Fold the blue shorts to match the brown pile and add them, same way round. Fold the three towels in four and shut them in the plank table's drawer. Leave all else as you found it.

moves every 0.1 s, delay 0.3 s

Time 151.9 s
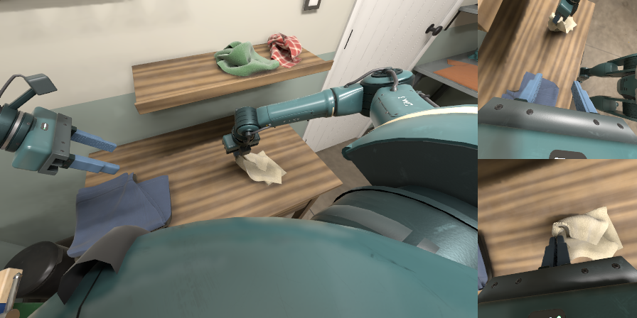C552 R500627354489595530594501533003e578554333 L434578307550582528548500412058e377550226 E468552

R496472483495514499500
R495471484495514499500
R493470485495514499500
R493470487495514499500
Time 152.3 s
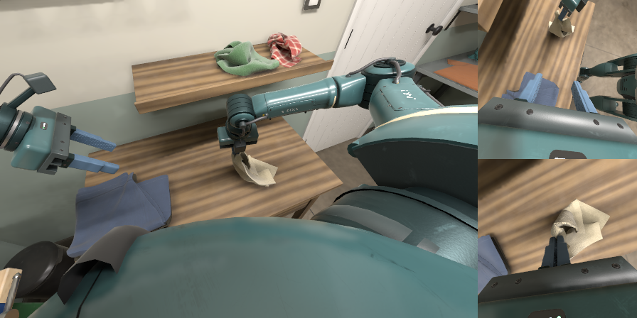C552 R499615346495597525599501514002e575551335 L434578307550582528548500412058e377550226 E468552

R492468490495514499500
R491467492495514500500
R490466493496514501500e487484505
R490465494496514501500e486485504
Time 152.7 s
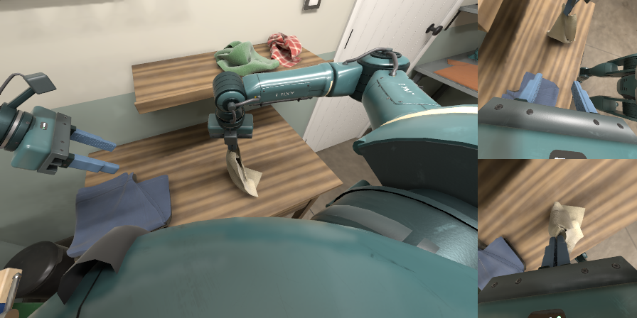C552 R496602341501598519600500494002e570547337 L434578307550582528548500412058e377550226 E468552

R490465495496513501500e488485504
R490465495495513501500e487487504
R490466495496513501500e487487503 Le500503500
R489464495496512502500e487478501
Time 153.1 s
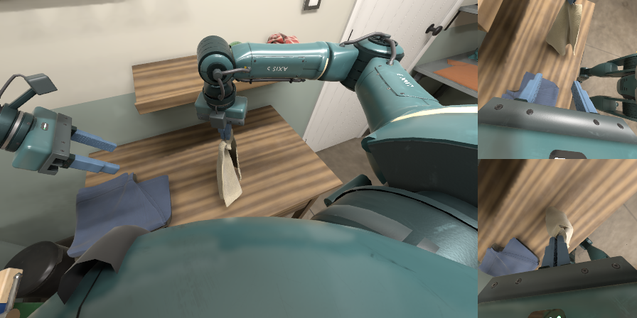C552 R492588338502599512597501475002e564542339 L434578307550582528548500412058e377551226 E468551

R491467496496511502500e491476500
R492467496496511501500e492474499
R492469496497510501500e493473498
R492472496497509501500e493476497
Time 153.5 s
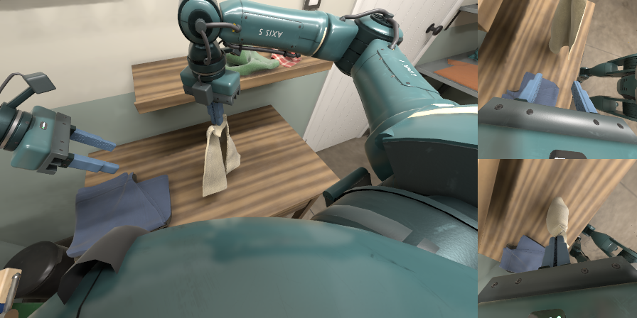C552 R488572336501600506591501458002e559533340 L434577307550582528548500412058e377550226 E468552

R493473497497508501500e494480497
R494477497498507501500e495480496
R496486498499505501500e497487497
Re499496499
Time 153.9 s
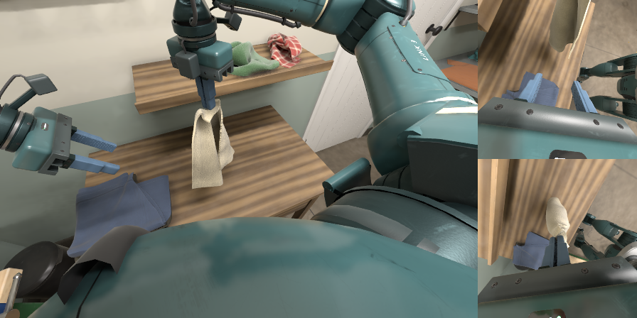C552 R484560334500600501585500447002e556523338 L434578307550582528548500412058e377551226 E468552

hold
hold
hold
hold
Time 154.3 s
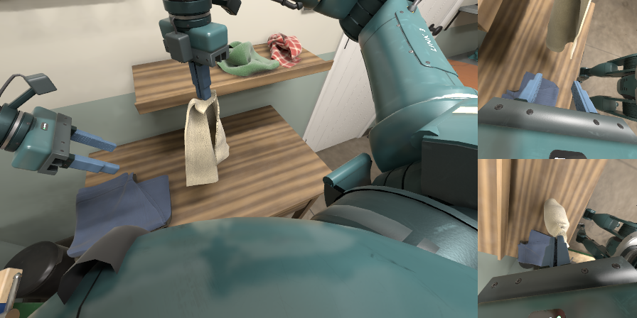C552 R483557333500600500582500443002e556520338 L434578307550582528548500412058e377551226 E468552

hold
hold
hold
hold
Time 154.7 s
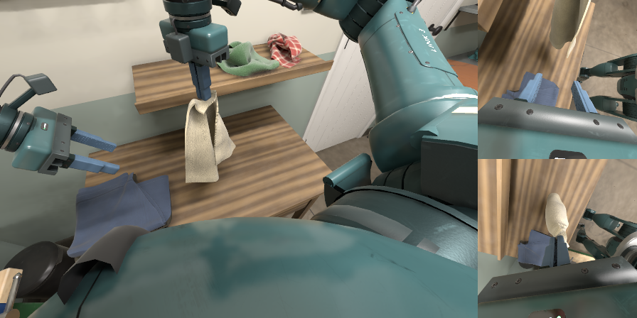C552 R483557333499600500582500443002e556520338 L434578307550582528548500412058e377551226 E468552

B500498500
B499495500
B498491500
B496487500
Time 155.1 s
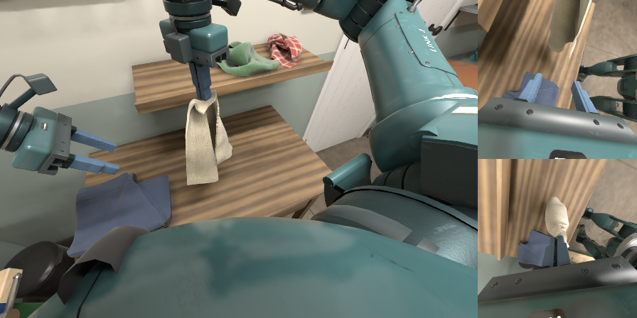C552 R483557333500600500582500443002e556520338 L434578307550582528548500412058e377551226 E468552

B495483500
B495479500
B495476501
B494473501
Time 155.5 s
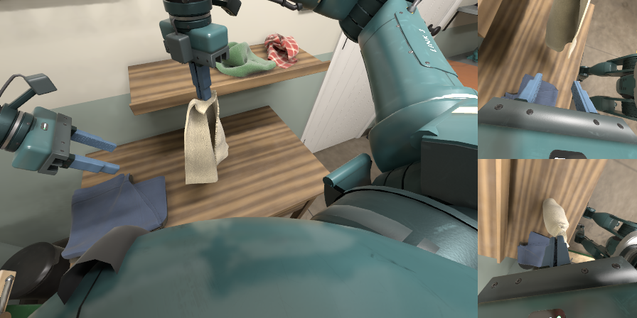C552 R483557333500600500582500443002e556520338 L434578307550582528548500412058e377551226 E468552

B493471500
B492468500
B491466500
B491464501
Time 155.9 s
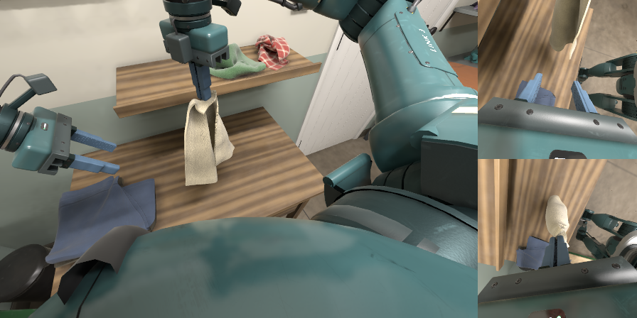C552 R483557333500600500582500443002e556520338 L434578307550582528548500412058e377551226 E468552

B491463501
B491461501
B490460500
B490461500
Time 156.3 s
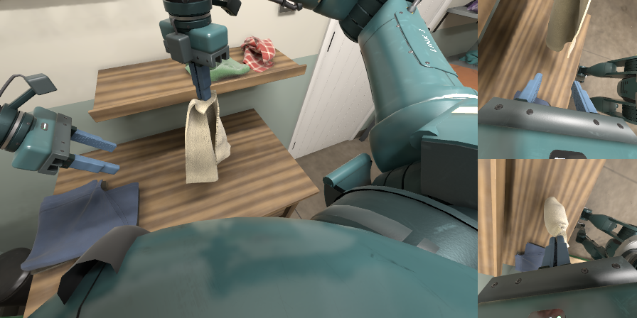C552 R483557333499600500582500443002e556520338 L434578307550582528548500412058e377551226 E468552

B490461500
B491461501
B491461501
B491463501
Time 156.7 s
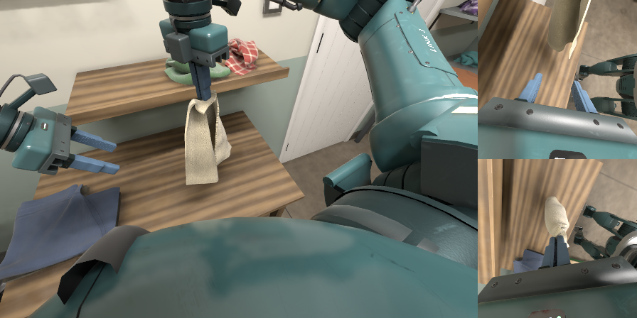C552 R483557333499600500582500443002e556520338 L434578307550582528548500412058e377551226 E468552

B491465500
B492466500
B492468500
B493471501
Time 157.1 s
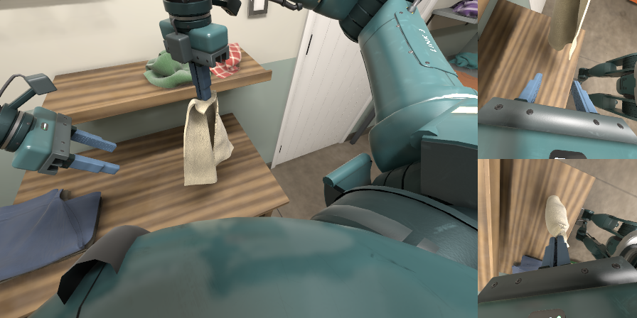C552 R483557333499600500582500443002e556520338 L434578307550582528548500412058e376551226 E468552

B494474501
B494477500
B495480500
B496484500
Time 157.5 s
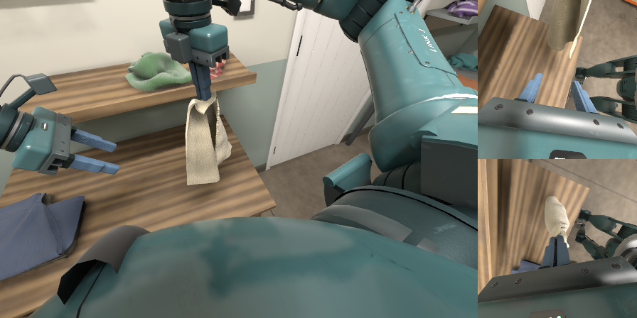C552 R483557333499600500582500443002e555520338 L434578307550582528548500412058e376551226 E468552

B497488500
B498492500
B499495500
hold
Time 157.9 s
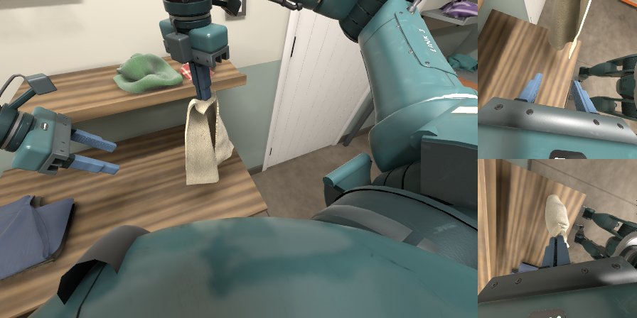C552 R483557333499600500582500443002e555520338 L434578307550582528548500412058e376551226 E468552

hold
hold
hold
hold
